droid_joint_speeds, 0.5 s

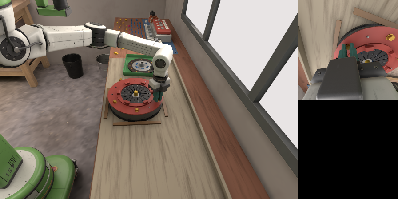R joints -66 76 94 82 -77 -84 40, 813 192 115, 0 0 -100, -84 -54 0, 13. Torso joints 545. Base. Camera 734 -451 696, 4 73 -68, 100 0 6

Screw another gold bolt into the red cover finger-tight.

[0.02, 0.10, 0.12, -0.01, -0.11, 0.10, 2.02, 0.92, -0.002, 0.000, 0.000, 0.000]
